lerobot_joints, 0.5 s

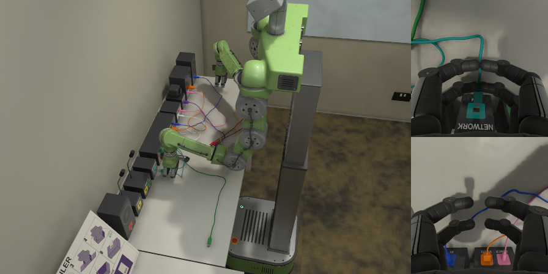R joints 50 -4 41 69 130 135 -10, 356 -521 925, 0 0 -100, -1 100 0, 14, tips 19 -15 131, 18 15 131, -18 15 131, -18 -15 131. L joints -1 -5 17 95 134 129 48, 458 190 884, 7 0 -100, -5 100 0, 0, tips 19 7 132, 18 -7 132, -18 -9 131, -18 7 131. Torso joints 819. Base. Camera -31 1261 2249, 20 -69 -70, -97 -24 -4
{"right_j1.pos": 49.7, "right_j2.pos": -3.9, "right_j3.pos": 41.3, "right_j4.pos": 69.1, "right_j5.pos": 130.0, "right_j6.pos": 134.6, "right_j7.pos": -10.3, "right_grip.pos": 11, "right_thumb_x.pos": 18.8, "right_thumb_y.pos": -15.0, "right_thumb_z.pos": 131.0, "right_index_x.pos": 18.4, "right_index_y.pos": 15.1, "right_index_z.pos": 130.5, "right_middle_x.pos": -18.4, "right_middle_y.pos": 14.9, "right_middle_z.pos": 130.8, "right_ring_x.pos": -18.4, "right_ring_y.pos": -14.9, "right_ring_z.pos": 130.6, "left_j1.pos": -1.0, "left_j2.pos": -4.9, "left_j3.pos": 16.8, "left_j4.pos": 95.1, "left_j5.pos": 133.9, "left_j6.pos": 128.6, "left_j7.pos": 47.6, "left_grip.pos": 0, "left_thumb_x.pos": 18.7, "left_thumb_y.pos": 7.4, "left_thumb_z.pos": 131.6, "left_index_x.pos": 18.4, "left_index_y.pos": -7.1, "left_index_z.pos": 132.1, "left_middle_x.pos": -18.4, "left_middle_y.pos": -9.0, "left_middle_z.pos": 130.8, "left_ring_x.pos": -18.4, "left_ring_y.pos": 7.4, "left_ring_z.pos": 131.0, "t1.pos": 818.8, "forward.pos": 0.0, "left.pos": 0.0, "turn_left.pos": 0.0}

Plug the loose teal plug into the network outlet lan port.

{"right_j1.pos": 49.8, "right_j2.pos": -4.0, "right_j3.pos": 41.3, "right_j4.pos": 69.1, "right_j5.pos": 130.0, "right_j6.pos": 134.7, "right_j7.pos": -10.3, "right_grip.pos": 12, "right_thumb_x.pos": 18.8, "right_thumb_y.pos": -14.9, "right_thumb_z.pos": 130.3, "right_index_x.pos": 18.4, "right_index_y.pos": 15.1, "right_index_z.pos": 130.2, "right_middle_x.pos": -18.4, "right_middle_y.pos": 15.2, "right_middle_z.pos": 130.3, "right_ring_x.pos": -18.4, "right_ring_y.pos": -15.4, "right_ring_z.pos": 130.4, "left_j1.pos": -1.0, "left_j2.pos": -0.1, "left_j3.pos": 16.8, "left_j4.pos": 89.5, "left_j5.pos": 132.3, "left_j6.pos": 131.0, "left_j7.pos": 45.5, "left_grip.pos": 0, "left_thumb_x.pos": 18.6, "left_thumb_y.pos": 2.7, "left_thumb_z.pos": 128.5, "left_index_x.pos": 18.4, "left_index_y.pos": 1.8, "left_index_z.pos": 127.0, "left_middle_x.pos": -18.4, "left_middle_y.pos": -3.6, "left_middle_z.pos": 128.0, "left_ring_x.pos": -18.4, "left_ring_y.pos": 1.8, "left_ring_z.pos": 128.0, "t1.pos": 818.8, "forward.pos": 0.0, "left.pos": 0.0, "turn_left.pos": 0.0}
